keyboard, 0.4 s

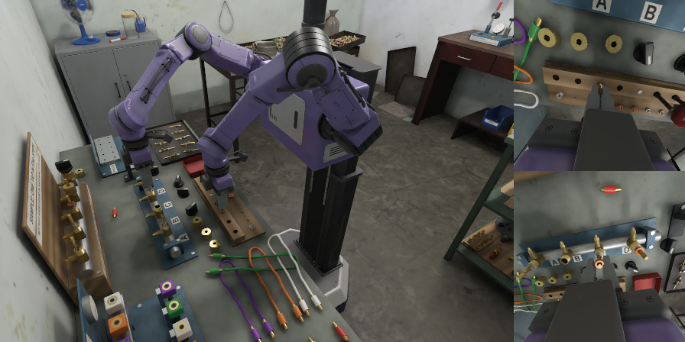R -335 580 718, 0 100 0, -49 0 87, 16. L -113 643 682, 1 100 0, -49 0 87, 6. Base. Camera 1548, -1 61 79, 100 1 0

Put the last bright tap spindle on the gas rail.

R> f18 x16 L> x6
